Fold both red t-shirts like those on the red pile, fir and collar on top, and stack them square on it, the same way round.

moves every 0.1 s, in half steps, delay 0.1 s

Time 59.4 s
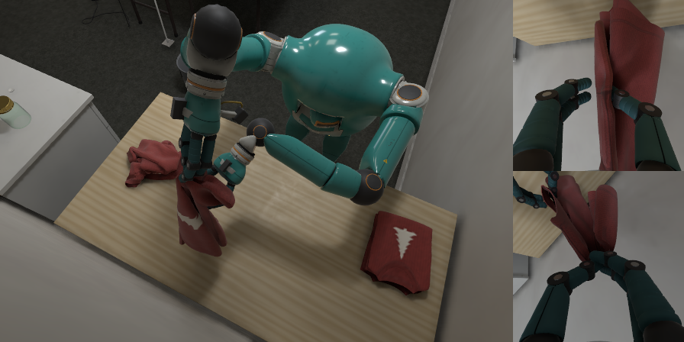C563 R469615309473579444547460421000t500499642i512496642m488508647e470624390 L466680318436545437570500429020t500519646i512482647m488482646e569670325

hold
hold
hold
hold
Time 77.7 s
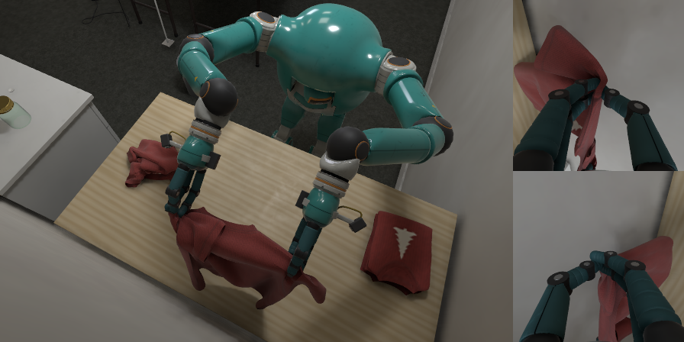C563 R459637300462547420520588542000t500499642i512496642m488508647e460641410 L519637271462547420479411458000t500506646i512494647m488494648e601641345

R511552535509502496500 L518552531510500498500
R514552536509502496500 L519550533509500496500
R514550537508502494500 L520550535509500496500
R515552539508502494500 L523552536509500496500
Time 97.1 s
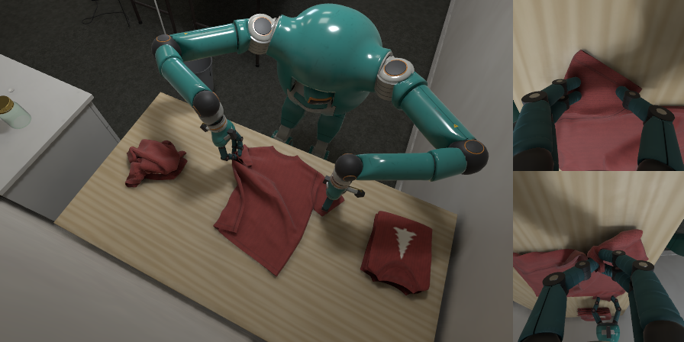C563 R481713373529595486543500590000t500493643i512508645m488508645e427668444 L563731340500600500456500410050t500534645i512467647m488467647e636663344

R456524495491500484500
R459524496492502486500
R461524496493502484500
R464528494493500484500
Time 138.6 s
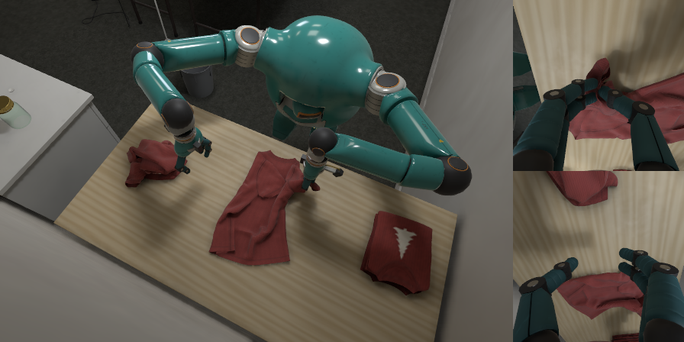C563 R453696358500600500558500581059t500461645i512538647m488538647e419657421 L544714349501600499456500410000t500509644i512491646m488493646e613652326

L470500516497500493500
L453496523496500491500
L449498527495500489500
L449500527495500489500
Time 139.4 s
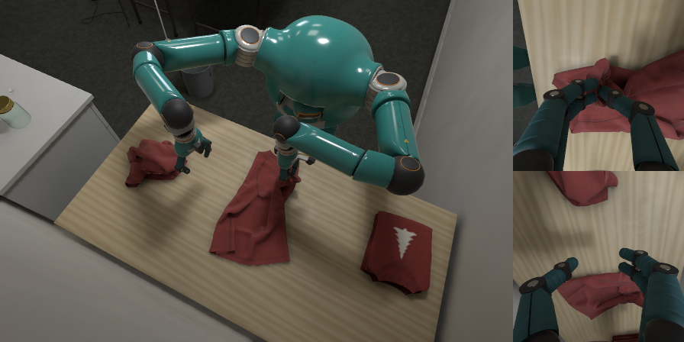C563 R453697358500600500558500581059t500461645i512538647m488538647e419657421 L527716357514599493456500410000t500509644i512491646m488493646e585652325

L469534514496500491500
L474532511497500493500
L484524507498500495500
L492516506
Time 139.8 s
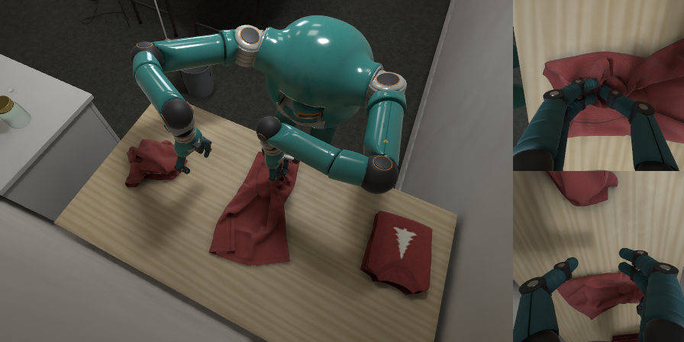C563 R453697358500600500558500581059t500461645i512538647m488538647e419657421 L521723360521597490456500410000t500509644i512491646m488493646e573655328

hold
hold
hold
L503504497
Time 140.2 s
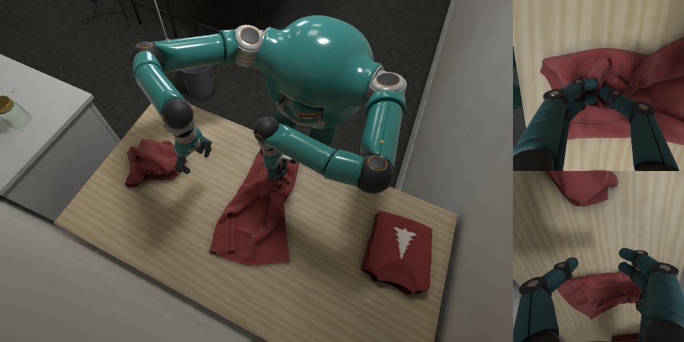C563 R453697358500600500558500581059t500461645i512538647m488538647e419657421 L520725360522597490456500410000t500509644i512491646m488493646e570657328

L506508495
L507508497t500495498i500505498m500504498
Lt500502500i500499500m500498500
L500500500t500506501i500495501m500494501
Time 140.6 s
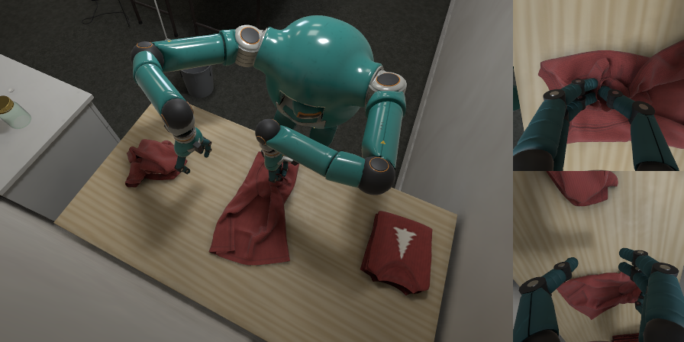C563 R453697358500600500558500581059t500461645i512538647m488538647e419657421 L521726360521597490456500410000t500509644i512491646m488492645e571657328

Lm500494501
Lt500505501
Lt500505501i500495500m500495501
hold
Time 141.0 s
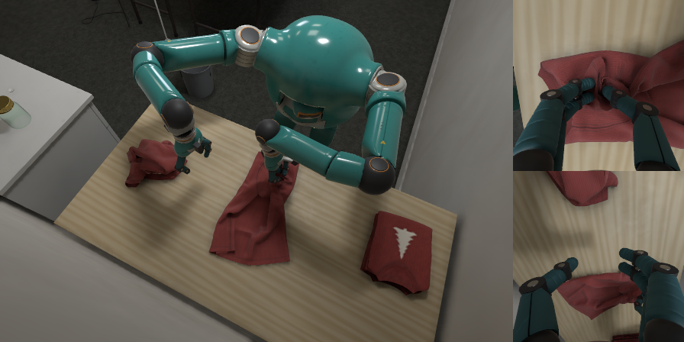C563 R453697358500600500558500581059t500461645i512538647m488538647e419657421 L521726359522597490456500410011t500515645i512487647m488487646e571657328

Lt500502500m500497500
Li500499500
Lt500503500i500497500m500496500
L500498500
hold
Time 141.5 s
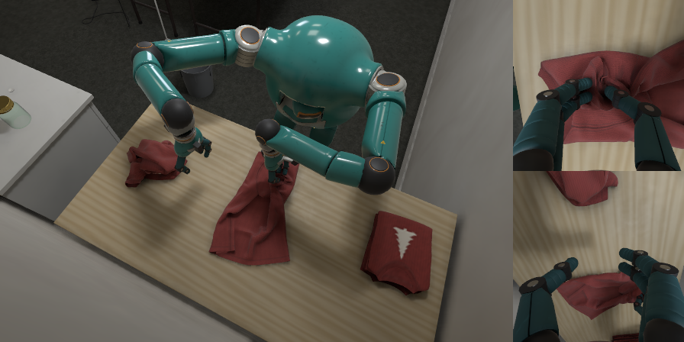C563 R453697358500600500558500581059t500461645i512538647m488538647e419657421 L521726360522597490456500410018t500518645i512483647m488483646e571657328

Lm500499500
Lt500503500i500497500m500497500
hold
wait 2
L502498499t500503500i500497500m500497500
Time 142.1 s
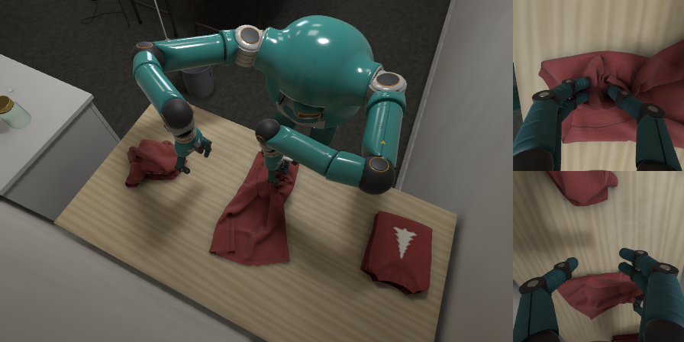C563 R453697358500600500558500581059t500461645i512538647m488538647e419657421 L521726360522597490456500410027t500523645i512478647m488478647e571657328

L503490497502498504500t500503500i500497500m500497500e511486500
L504478494501494508500t500504500i500496500m500496500e523482497
L507458490503492512500t500504500i500496500m500496500e539476494
Re500502500 L509444485506492513500t500504500m500496500
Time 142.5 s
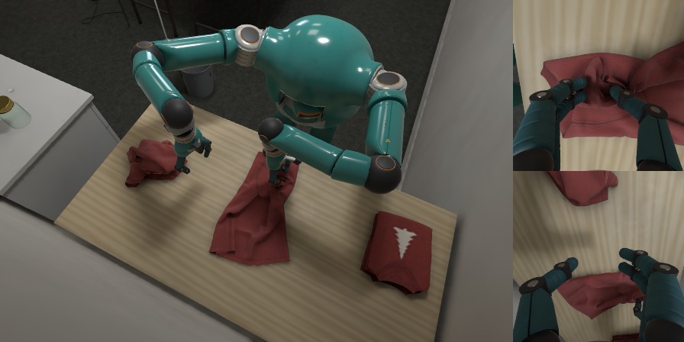C563 R453697358500600500558500581059t500461645i512538647m488538647e419656422 L522722359518598491459499409034t500526646i512475647m488475647e574655327

L508440479507492515500t500505500i500495500m500495500
L509448476506490513500
L511468475502484510500
L507480471499476507500
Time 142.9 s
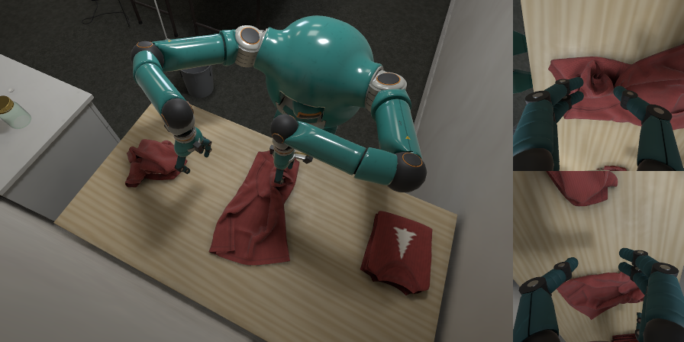C563 R453697358500600500558500581059t500461645i512538647m488538647e419656422 L524710354508600496466499406044t500531646i512470647m488470647e585649326

L505486467498472505500t500501500i500499500m500499500
L504488461498472505500
L504488455498472505500
L504490450498472505500t500501500i500499500m500499500
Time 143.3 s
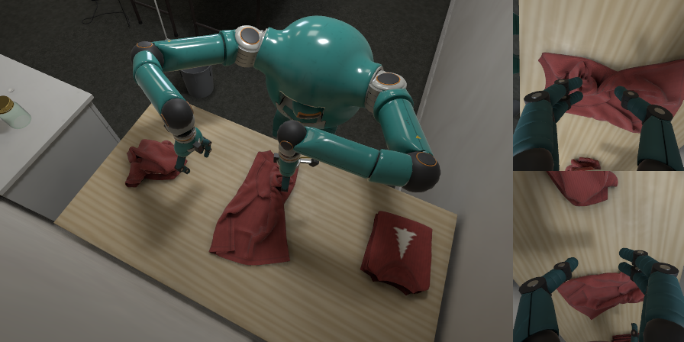C563 R453697358500600500558500581059t500461645i512538647m488538647e419656421 L525707346504600496486497401046t500532646i512469647m488469647e592648326

L502492446498472505500
L500492441498472505500i500499500
L500494436498472505500
L500494432498472505500t500501500i500499500m500499500
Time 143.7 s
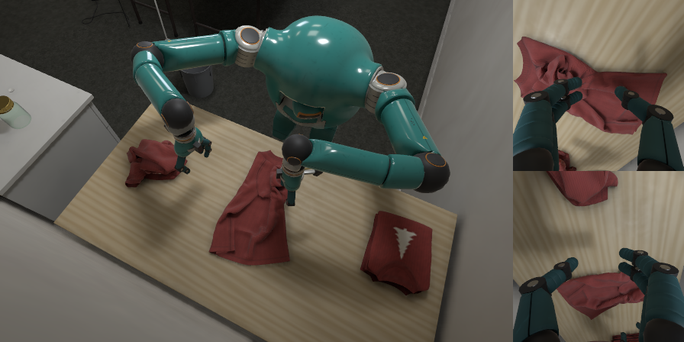C563 R453697358500600500558500581059t500461645i512538647m488538647e419656421 L525705334501600495508495400047t500533646i512468647m488468647e597648325

L501494428498472505500
L499496424496472506500i500499500
L498498422496472506500m500499500
L498498426498476505500
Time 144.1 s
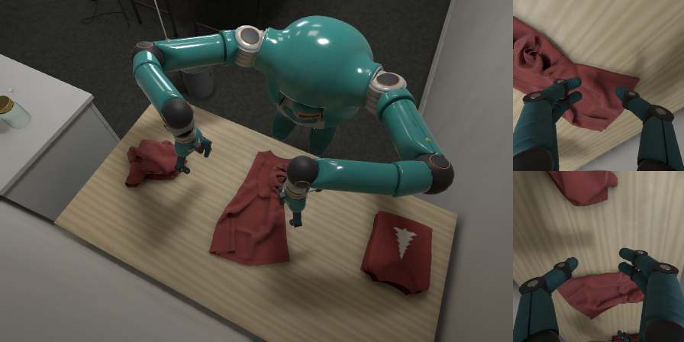C563 R453697358500600500558500581059t500461645i512538647m488538647e419656421 L525704316498600493532494405049t500534645i512468647m488468647e601650325

L499500444498482505500
L499500463499488503500
L499500483
hold
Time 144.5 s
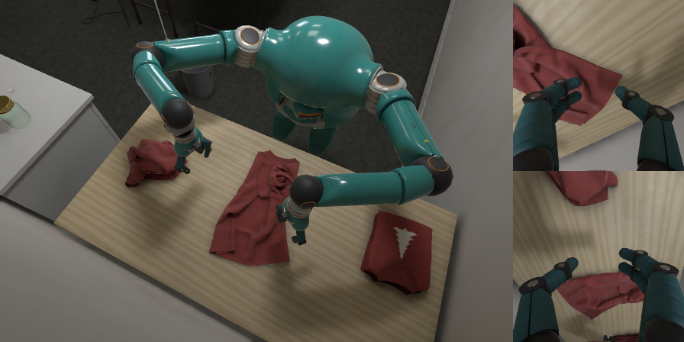C563 R453697358500600500558500581059t500461645i512538647m488538647e419656421 L525704307496600493541495409049t500534645i512467647m488467647e600651325

L500500500498500501500
hold
hold
L499500498500502500500
R504500498 L499500498500506500500
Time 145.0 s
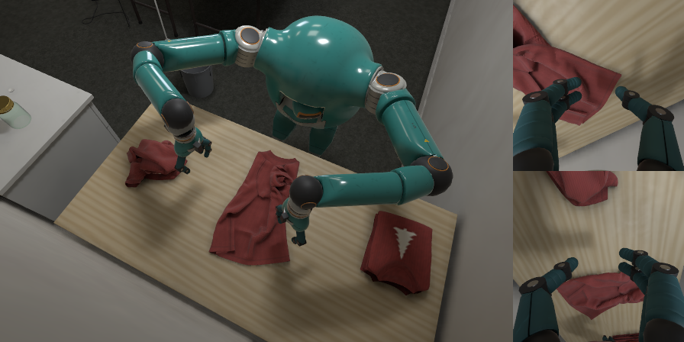C563 R453697358500600500558500581059t500461645i512538647m488538647e419656421 L525704306496600492541494409049t500534645i512467647m488467647e601651325

R506500499 L498500496500510500500
R511500500 L498502495499514498500
R515500500500498500500 L497504493501520497500
R519500498t500501500i500499500m500499500 L496504491501526497500t500499500i500501500m500501500
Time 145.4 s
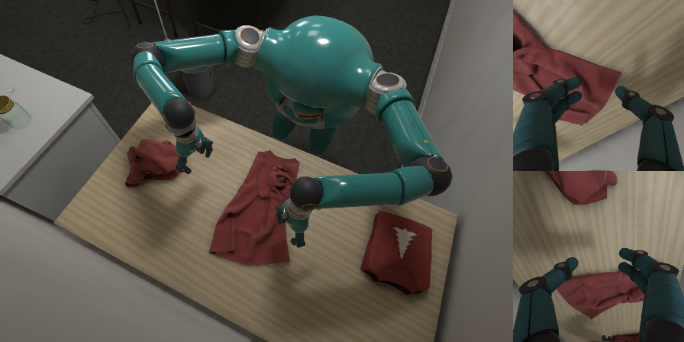C563 R454697358500600500559500581059t500461645i512538647m488538647e419657421 L525704306496600492535494406049t500534645i512467647m488467647e600651325

R522502499500498500500 L494504492499530498500e494498501
R524502500500498500500 L494506492499532498500
R526500499500498500500 L495508489499532498500
R528500499 L495508489499534498500t500499500i500501500m500501500
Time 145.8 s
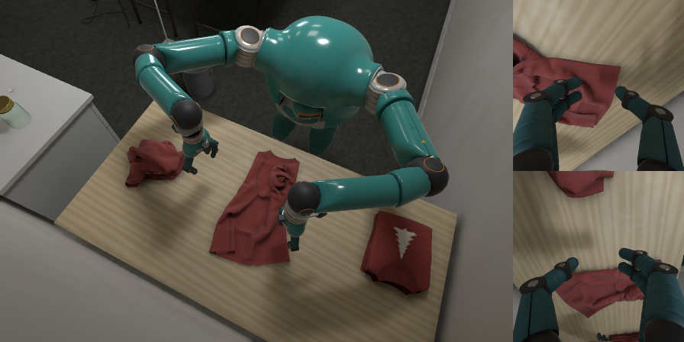C563 R460697358500600500557500582058t500462645i512537647m488537647e421657418 L524706304496600493510494401048t500533646i512468647m488468647e598652324

R530502500500498500500t500504500i500497500m500497500 L495508489499534498500
R530502500t500501500i500499500m500499500 L496510491501532497500
R530502500500498500500t500504500i500497500m500497500 L496510491501532497500i500501500m500501500
R531502501500496500500t500500501i500499500m500499500 L496510491499534498500t500499500
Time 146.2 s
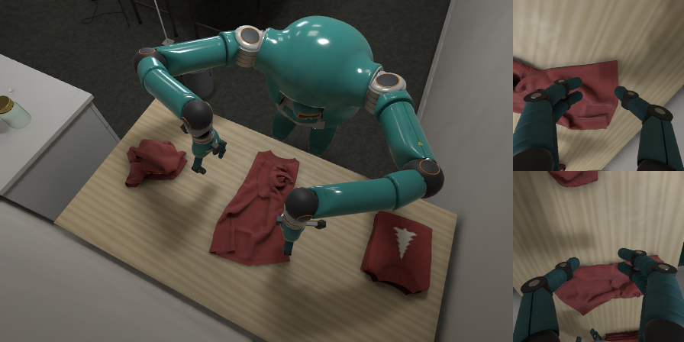C563 R465697358500600500556500583055t500464645i512536647m488536647e422657415 L523707301497600494488494401046t500532646i512469647m488469647e597654324

R533502501t500499500e508494488 L496510491499532498500i500501500m500501500
R535502500t500499500 L497512493499532498500
R536502502500498500500 L499512492499532498500t500499500i500501500m500501500
R536502502t500501500i500499500m500499500 L499514492500532500500
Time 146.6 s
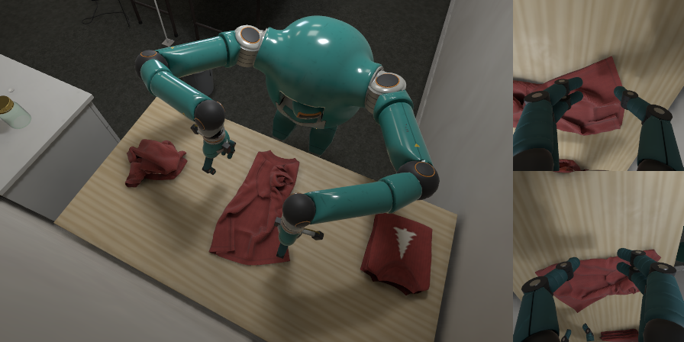C563 R473698358500600500555500584054t500464646i512535647m488535647e425656412 L522710300497600495463494407045t500531646i512469647m488469647e595655324

R536502502499498498500 L497512493500534500500t500496499i500503499m500504499
R536504502 L497512493499534498500t500499500i500501500m500501500
R536504502500498500500t500501500 L497512493498532496500i500501500m500501500
R538502501 L497514493501532497500t500500501
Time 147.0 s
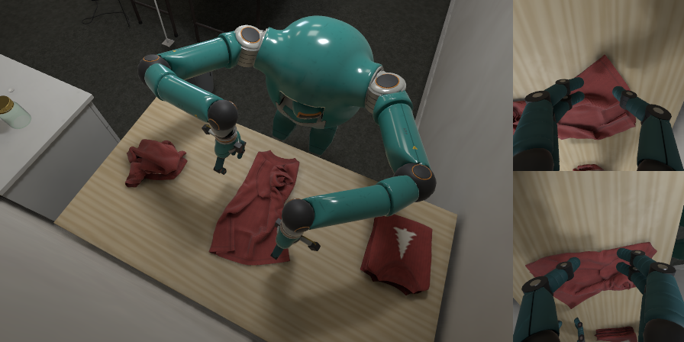C563 R481698358500600500553500585053t500464646i512534647m488534647e427656407 L522712298497600496441495419041t500529645i512471646m488472646e594657323

R539502500500498500500t500501500i500499500m500499500 L498514495501532497500
R539504500500496500500 L498514495499534498500t500499500
R540504502t500501500i500499500m500499500 L498514495499534498500i500501500m500501500
R540504502502496499500 L498514495500532500500t500498499
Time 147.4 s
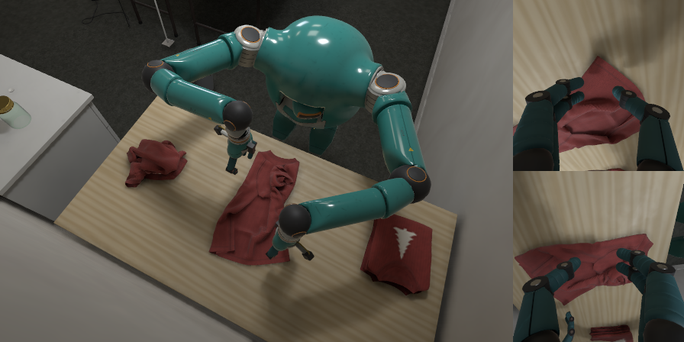C563 R489699358500600500552500586051t500465646i512534647m488534647e431656402 L521716296498600497423497437041t500529646i512471647m488471647e592660323

R545506502502496499500t500505499i500497499m500497499e523492477 L499514494502532499500t500499500i500501500m500501500
R547508503500496500500t500501500i500499500m500499500e523494477 L499514494501534497500
R550510504500494500500t500504499i500497499m500497499 L499516494499534498500t500496499i500503499m500503499
R552512503500494500500t500501500i500500501m500500501 L499518494502532499500t500499500i500501500m500501500
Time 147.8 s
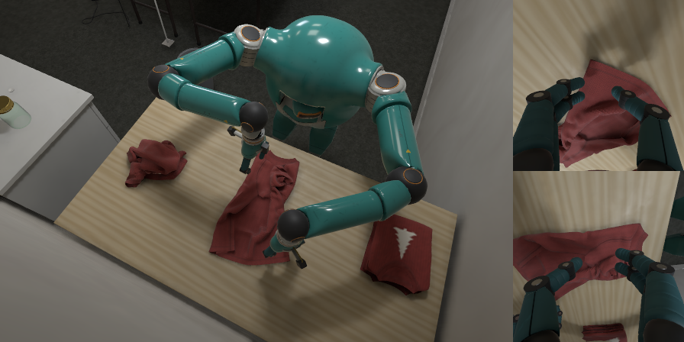C563 R499700359500600500549500587047t500468645i512532646m488532646e437655397 L521719295499600498409498458039t500528646i512472647m488472647e591661323

R552512503500494500500t500500501i500499500m500499500 L499520494502532499500t500497499i500502500m500503500
R549512502499494498500t500500501 L498522496502532499500t500501500i500499500m500499500
R543512503499496498500m500499500 L499524498500530500500t500497500i500502500m500502500
R536512502500496500500 L499524498500524500500t500501500i500501500m500500501
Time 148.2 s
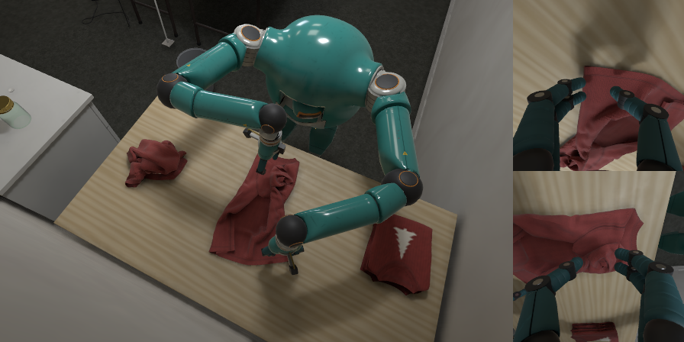C563 R510703360500600500545500589046t500468646i512531647m488531646e444657390 L521723294500600500402500482034t500526645i512474646m488474646e590664323

R529510500t500500499 L500528500500514500500m500501500
R522508501 L500530500
R513506501 L500524500
R506502499 L500514500500500500500
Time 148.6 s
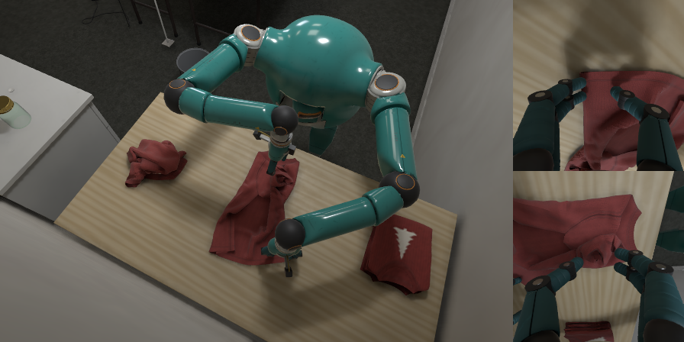C563 R517705360500600500543500590045t500469645i512531646m488531647e448657386 L521729294500600500400500494034t500526645i512475646m488475647e589667323

hold
L500502500m500499500
R500500500
Lt500500501
R500502500 Li500500501
R504504498
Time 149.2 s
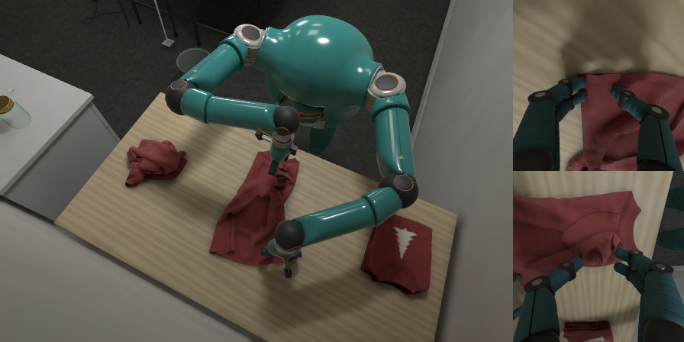C563 R518705360500600500543500590045t500469645i512531646m488531647e449658386 L521731294500600500400500494035t500527645i512475646m488475646e589668323

R510504498501498502500 Lm500499501
R520508496502496504500t500503500i500497500m500497500
R527514492502494505500t500502500i500498500m500498500 Li500499500
R535520489502490505500t500503500i500498500m500498500
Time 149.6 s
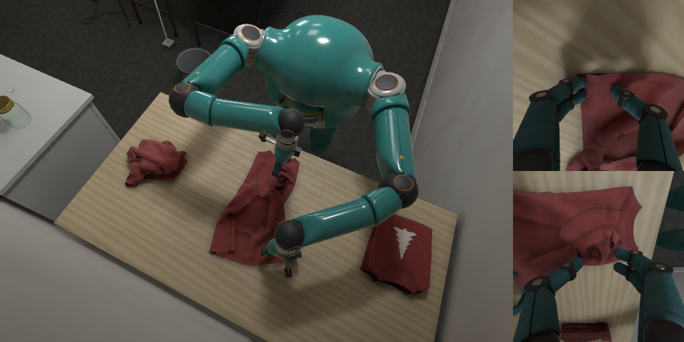C563 R521707359498600501542500591043t500470645i512530646m488529647e452658384 L521731294500600500400500494035t500526646i512475647m488475647e589668323

R537524490505490506500t500501500i500498500m500498500e544504476
R535530491506488508500t500503500i500498500m500497500e547504477 Le497496499
R530532493503488507500t500501500i500498500m500498500
R522532495503488507500t500503500i500498500m500498500 Lm500499500
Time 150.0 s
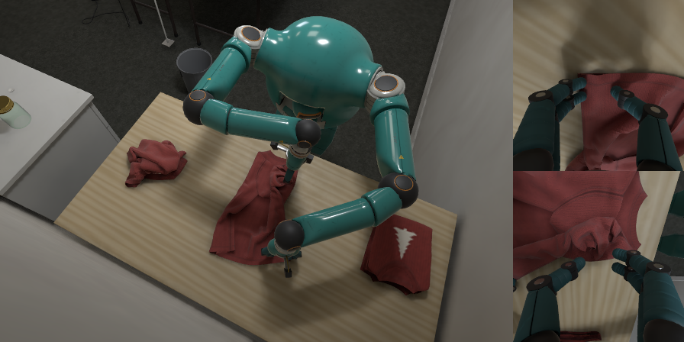C563 R529713357492600504533499594037t500473645i512527646m488527647e464660378 L521731294500600500400500494035t500526646i512474647m488474647e589667323

R514538496505490506500t500501500
R507538497502492505500t500503500i500498500m500497500
R502538499t500499500i500501500m500500501
R498534501t500499500i500499500m500500501
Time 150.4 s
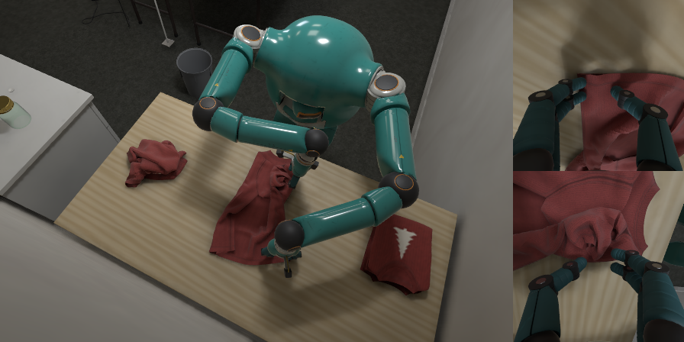C563 R531721357487599506527498596033t500475645i512526646m488525647e468663377 L521731294500600500400500494035t500526646i512475646m488475647e589667323

R496528502m500501500
R498520501
R498510501
R498504501
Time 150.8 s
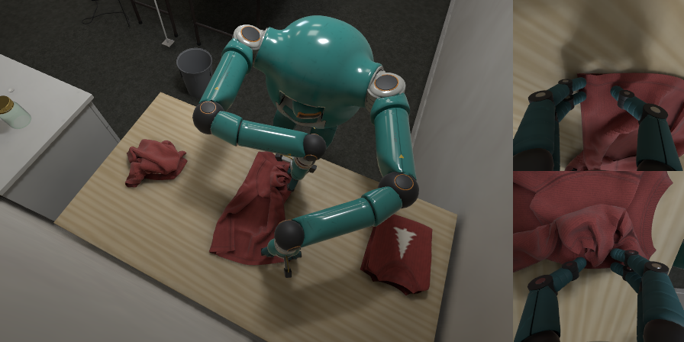C563 R530726357488599506527498596035t500473645i512525646m488525647e467667376 L521731294500600500400500494035t500526646i512475646m488474647e589667323

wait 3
L500502500
Rt500502500i500498500m500498500 L500504500t500499500
Rt500503499m500496499 Lt500495499i500503500m500503500
Rt500508498i500495499m500493498 Lt500492498i500505499m500506499
Rt500510497i500492498m500491498 Lt500490497i500507498m500508498
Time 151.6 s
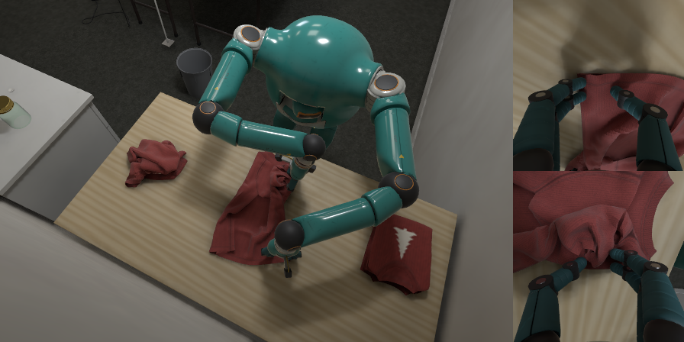C563 R530726357488599506527498596032t500475645i512524646m488524647e467667376 L521731294500600500400500494033t500525646i512475646m488475647e589667323

Rt500509498 Lt500491497i500507498m500507498
Rt500506499i500494499m500494499 Li500506499m500505499
Rt500505499i500495499m500496499 Lt500496499m500504500
Ri500496500m500496500 Lt500497500i500504500m500504500
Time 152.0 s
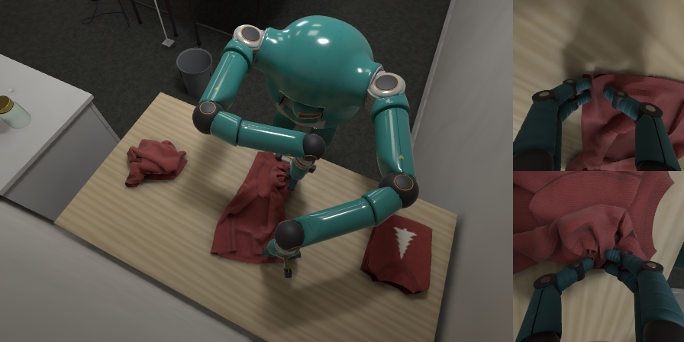C563 R530726357488599506527498596014t500485642i512516645m488516645e467667376 L521731294500600500400500494015t500515642i512483644m488483645e589668323

Rt500503500i500497500m500497500 Lt500497500i500503500m500504500
Rt500503500i500497500m500497500 Lt500496499i500504499m500504499
Rt500503500i500497500m500497500 Lt500496499m500504499
Rt500503500i500496500m500496500 Lt500496500i500504500
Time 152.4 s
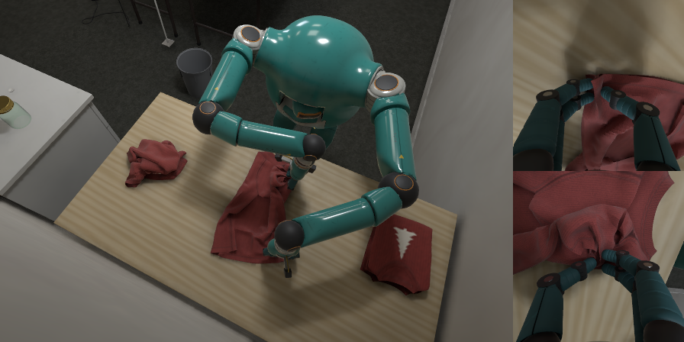C563 R530726357488599506527498596006t500489642i512512644m488512644e467667376 L521731294500600500400500494007t500511642i512487644m488487645e589668323

Rt500503500 Lt500497500m500503500
Rt500503499i500496499m500496499 Lt500497500i500503500
Rt500503499 Li500503500m500503500
Rt500503499i500497499m500497499 Lt500497499i500503499m500503499
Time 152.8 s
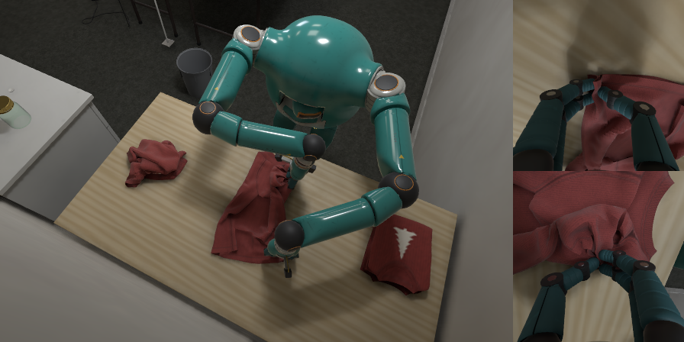C563 R530726357488599506527498596000t500493642i512508644m488507644e467667376 L521731294500600500400500494000t500507642i512490644m488490644e589668323

Rt500503500 Lt500496499i500504499m500504499
hold
Ri500497500m500497500
Rt500503499 Lm500504499
Ri500496499m500496499 Lt500496498i500503499
Rt500504499i500496499
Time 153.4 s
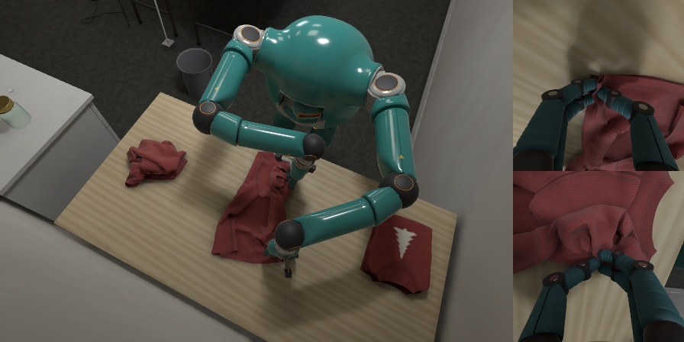C563 R530726357488599506527498596000t500493643i512507645m488506645e467667376 L521731294500600500400500494000t500506643i512492644m488492645e589668323

Rm500496499
Ri500496499
Rt500505498
Ri500495498m500495498
Rt500506498
hold
R498496501499500498500 L497496499
R496490502498500495500i500494498 L495490498500502500500
R491480504494502487500t500506497 L492482497500506500500
R487472506492504482500 L491476495500506500500
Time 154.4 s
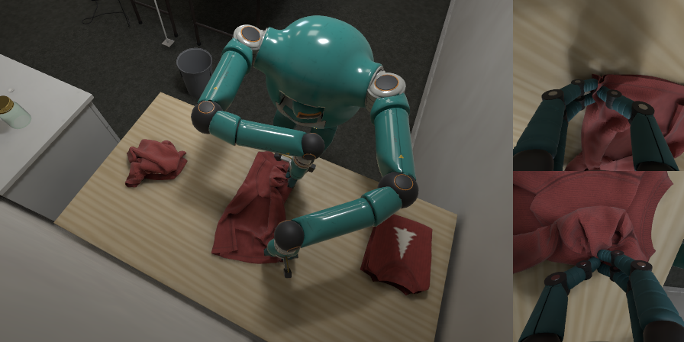C563 R530725357489599505527498596000t500494644i512506645m488505645e465667377 L520730294500600500400500495000t500506642i512492644m488492645e589667323

R485468507491504480500m500495498 L490472493500506500500
R487468506491504480500 L490472493500506500500
R491476504493502485500e467488519 L494480496500506500500
R495486502496502491500e480490513 L495488498
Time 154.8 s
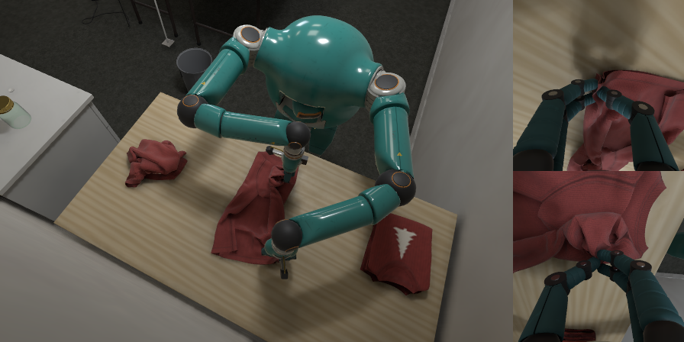C563 R527719358504600498530501595000t500494644i512506645m488505645e455666382 L518725292500600500400500500000t500506642i512492644m488492645e586665323

R498492501e492496506 L497494499
Re500500500
hold
hold
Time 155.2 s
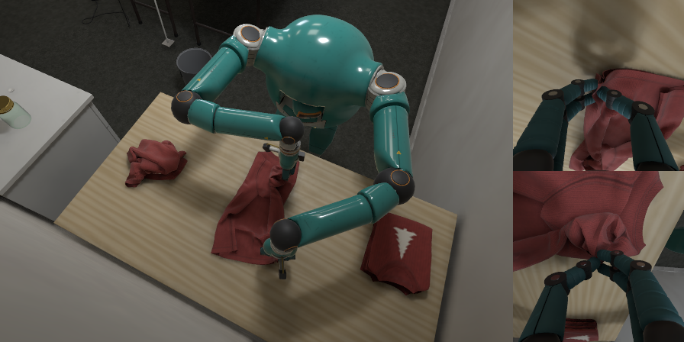C563 R527717358508600496531501595000t500494644i512506645m488505645e452665383 L518723292500600500400500501000t500506642i512492644m488492645e585664323

hold
hold
R501498497 L501500497500502500500
R505492496500498500500 L499500494498504501500
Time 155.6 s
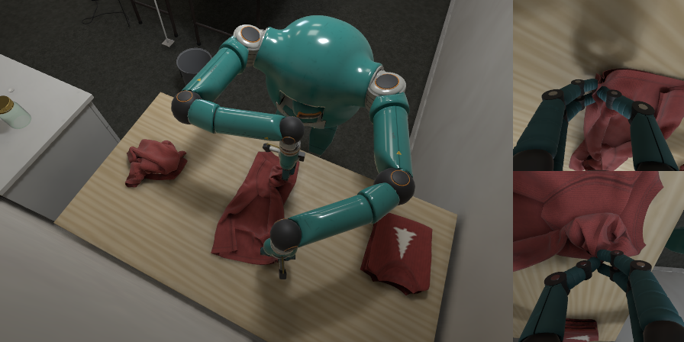C563 R527717358508600496531501595000t500494644i512506645m488505645e452665383 L518723292500600500400500501000t500506642i512492644m488492645e585664323

R510482493 L497500488496508502500
R514472492500498500500 L495500483494512501500
R516466486500498500500 L493500479494516501500
R517462484500498500500 L492500477493516503500
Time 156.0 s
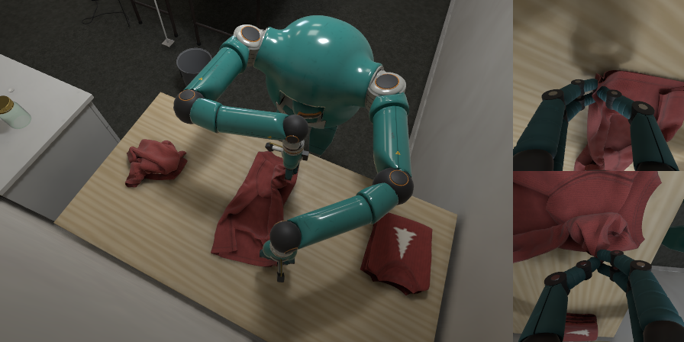C563 R529712357508600496530501596000t500494644i512506645m488505645e454663382 L517723289499600497400499509000t500506642i512492644m488492645e585664323

R519458483500496500500 L491502475491518504500
R519458483 L489502474491518504500
R518456481497498497500 L486500473491518504500
R515454480495498494500 L483500472490520502500
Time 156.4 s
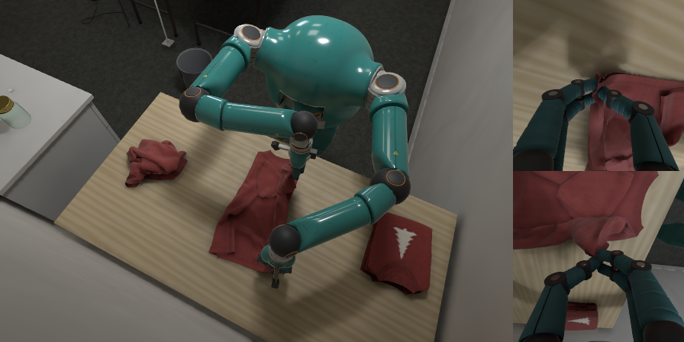C563 R533703353508600496528501596000t500494644i512506645m488505645e459658380 L515723283496600491403498522000t500506642i512492644m488492645e583664324

R512458482495500489500 L482500475490522502500
R509468485494502487500 L483500481489520500500
R498484495494502487500 L485500491490512498500
R483498505494504487500 L487498501492506497500
